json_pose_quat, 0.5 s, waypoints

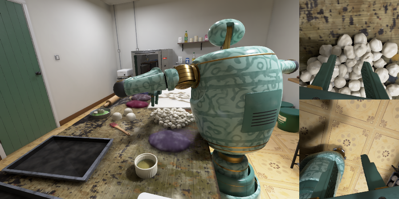R 402 -370 136, 0 0 -100, -1 -100 0, 40. L 384 315 101, 5 7 -100, 72 -69 -1, 43. Base. Camera -538 555 445, 93 -21 -31, -23 -97 -6
{"right": {"position": [0.402, -0.370, 0.136], "rotation": [0.000, 1.000, -0.006, 0.001], "gripper": 0.040}, "left": {"position": [0.384, 0.315, 0.101], "rotation": [0.020, -0.919, -0.391, -0.038], "gripper": 0.043}, "base": [0.000, 0.000, 0.000]}

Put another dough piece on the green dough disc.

{"left": {"position": [0.353, 0.244, 0.099], "rotation": [0.006, -0.920, -0.391, -0.004]}}
